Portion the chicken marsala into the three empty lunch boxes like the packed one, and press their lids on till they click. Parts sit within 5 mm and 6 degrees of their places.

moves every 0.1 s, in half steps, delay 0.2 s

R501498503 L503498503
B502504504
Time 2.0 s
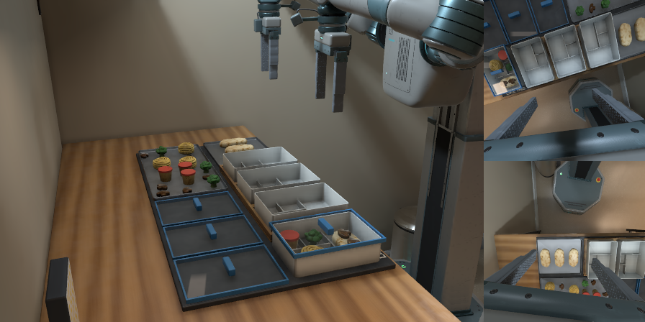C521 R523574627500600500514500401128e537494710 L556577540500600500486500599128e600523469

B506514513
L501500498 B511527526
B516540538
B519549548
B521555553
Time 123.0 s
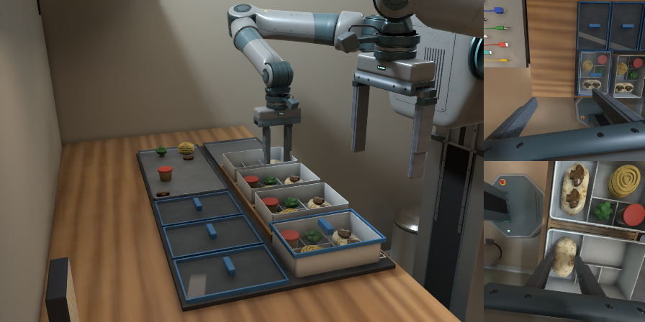C521 R527633582500600500404500471049e505536658 L562576438500600500456500590128e641526411

R497434504
R478432518500502500500
R452438535500504500508e528466555
R417458556500508500500
R391476574500510500500
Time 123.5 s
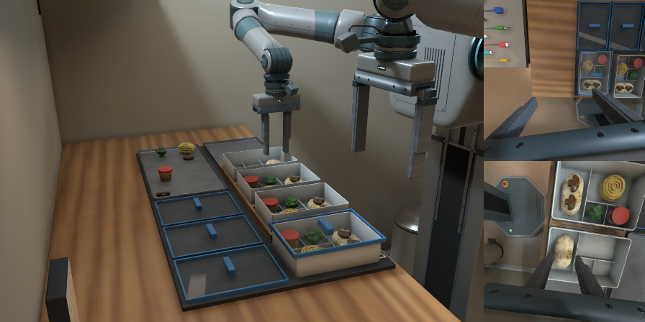C521 R526622582500600500404500471049e507531661 L562576438500600500456500590128e641526411

R374494585500514500500
R367506589500514500500e540518575
R365512591502514500500e533516560
R365514589502514502500e526516544
R363514588502514502500e518514530
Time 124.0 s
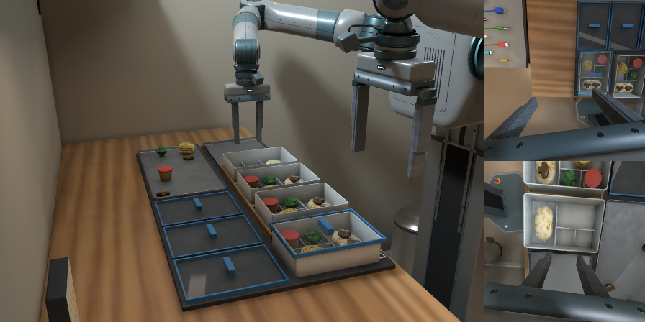C521 R503619597501600499402501478057e515530677 L562576438500600500456500590128e641526411

R365514591502514502500
R363514590502514502500
R365514589502514502500
R375516583502514502500
R387520575502512502500
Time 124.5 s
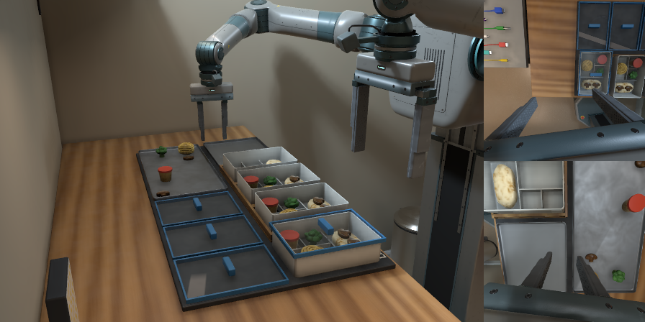C521 R476622614501600500401501488057e519533685 L562576438500600500456500590128e641526411

R408524561502510502500e484512478
R432526545502508502500e482510476
R458520526
hold
R493504505500502502500
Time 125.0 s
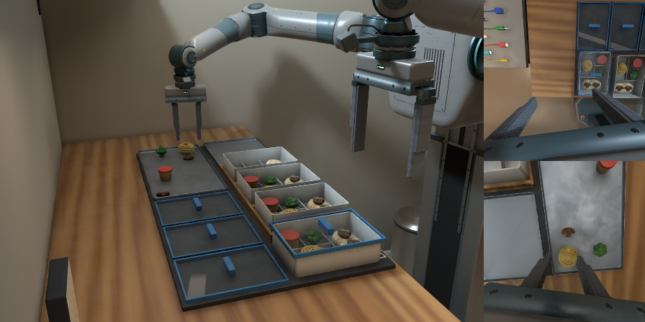C521 R457626627501600500400501495057e517536683 L562576438500600500456500590128e641526411

hold
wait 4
R502496498
R505496497
hold
hold
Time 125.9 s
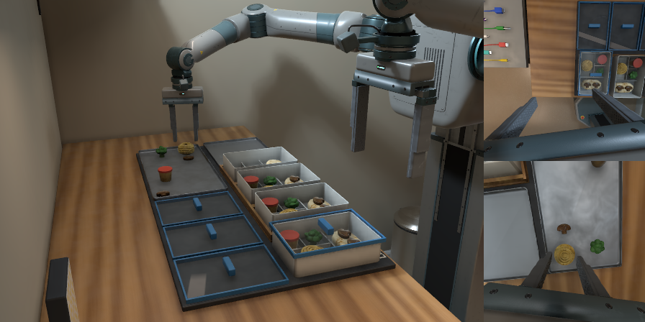C521 R455628628500600500400500496057e517537682 L562576438500600500456500590128e641526411

hold
hold
R500516500
R500534500
R500544500
R502542500
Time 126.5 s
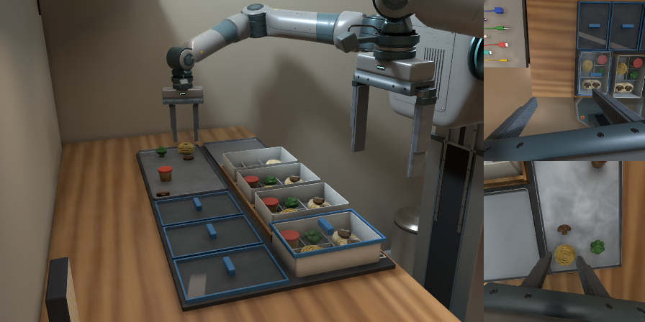C521 R455628628500600500400500496057e517537682 L562576438500600500456500590128e641526411

R502526500
hold
hold
R502500500500500502497
R502498500500500502496
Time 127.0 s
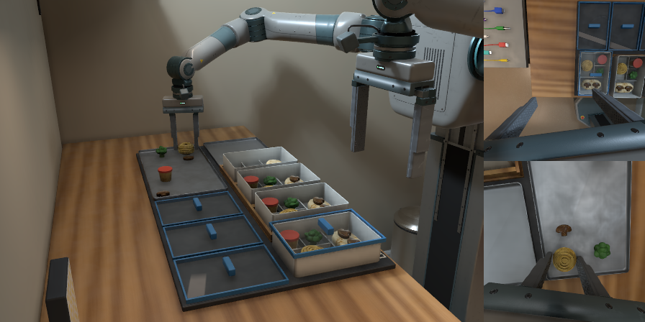C521 R455635628501600500400501496057e516540681 L562576438500600500456500590128e641526411

R502498500500500500497
hold
hold
R502498500
R502498500500500500497
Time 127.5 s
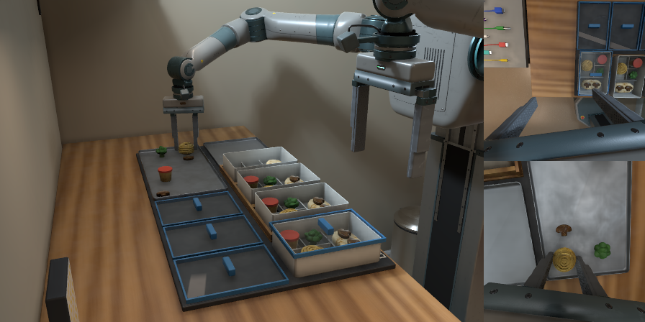C521 R455635628500600500400500496052e516540681 L562576438500600500456500590128e641526411

R502498500500500500496
R502498500500500500509
R502498500500500502497
R502498500500500502496
R502498500500500500509
R502498500500500500509
hold
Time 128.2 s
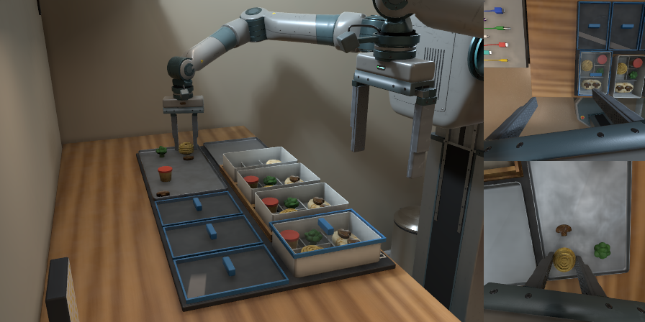C521 R455635628500600500400500496050e516540681 L562576438500600500456500590128e641526411

hold
R502484500
R505468497
R518448483
R534438464
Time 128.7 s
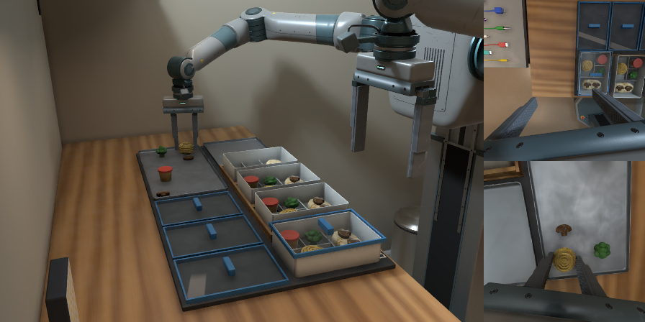C521 R455634628500600500400500496050e516540681 L562576438500600500456500590128e641526411

R560438437e498466491
R579446412
R595458397
R600468390
R603476388
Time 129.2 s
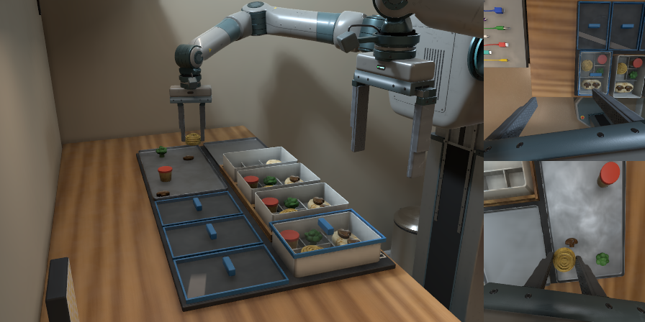C521 R464624617499600500400499496050e517535681 L562576439500600500456500590128e641526411

R603478386e471476443
R605480387
R605482387
R605482387
R603484388
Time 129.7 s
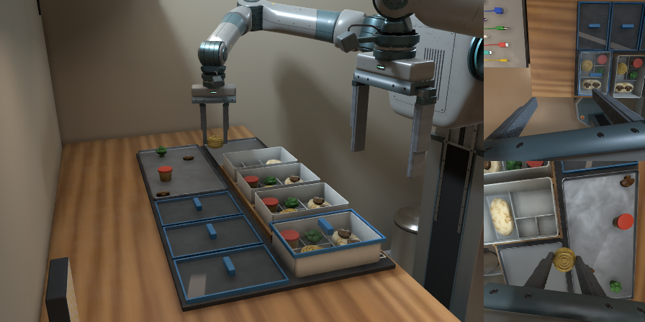C521 R483619595499600500400499496050e513530674 L562576438500600500456500590128e641526411

R597486393e466480405
R589492404e470482408
R573502423e476490419
R555512442e481502435
R533514466e488506461
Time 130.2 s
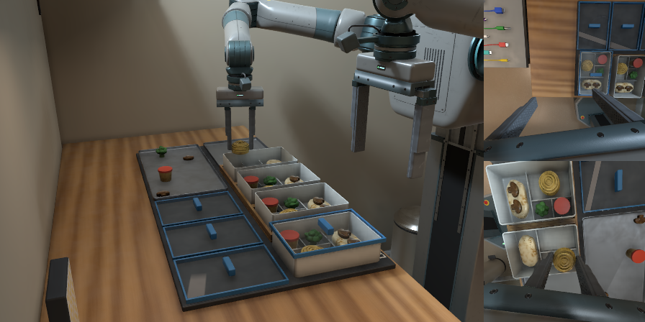C521 R502617574500600501400500496050e506526657 L562576438500600500456500590128e641526411

R518508483
hold
hold
hold
hold
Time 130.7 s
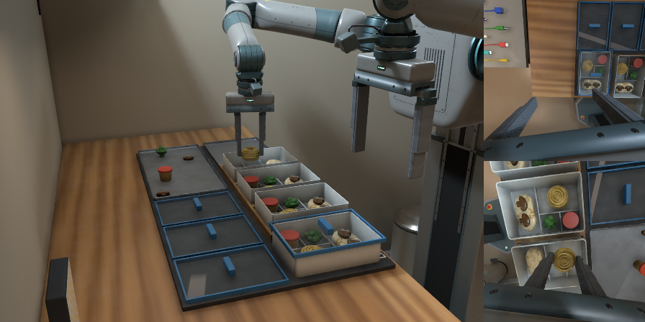C521 R507619568500600500400500496050e504526649 L562576438500600500456500590128e641526411

hold
hold
R499500504
hold
hold
R502498502
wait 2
R502522500
R502546498
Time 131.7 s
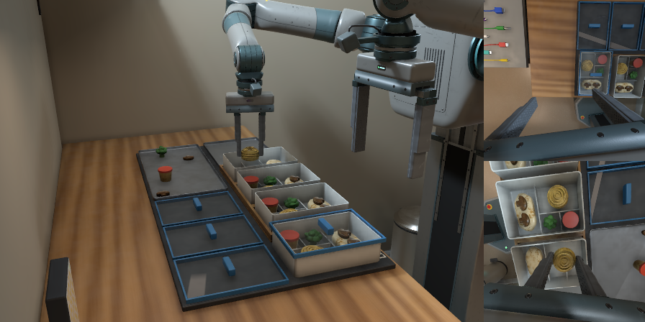C521 R507619568500600500400500496050e504526649 L562576438500600500456500590128e641526411

R504566501
R504568501
R502558502
R502544502
R502528502
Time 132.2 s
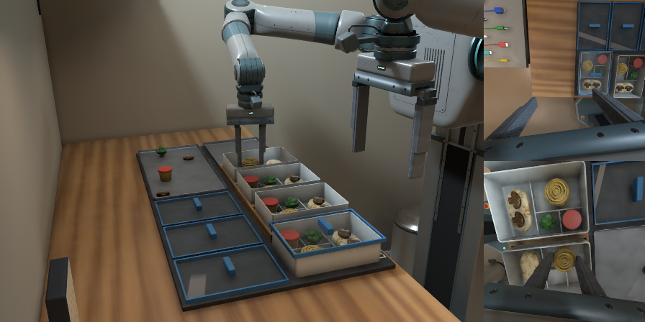C521 R507629568500600500400500496050e502531648 L562576438500600500456500590128e641526411

R502514500500500500510
R502506500500500500506
hold
hold
hold
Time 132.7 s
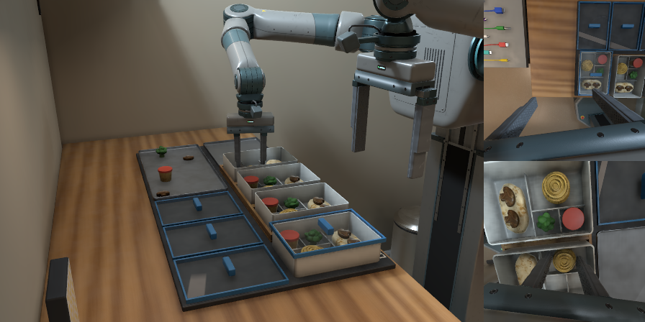C521 R507634568500600500400500496056e502535647 L562576438500600500456500590128e641526411

hold
R502480502e502482502
R502460502
R502436502
R496424501
R473426501
R441436500500500500491
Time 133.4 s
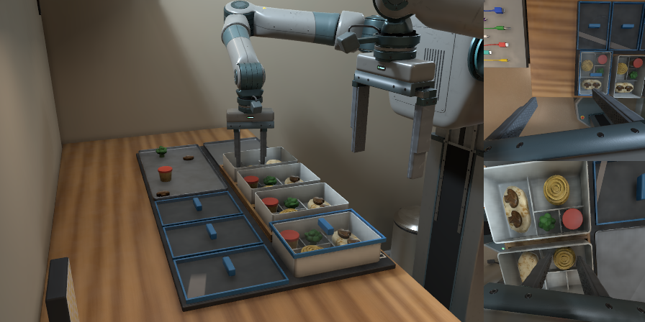C521 R507629568500600500400500496056e502532647 L562576438500600500456500590128e641526411

R400458500
R367478499e497500487
R349496502e493508476
R340508502
R336514501
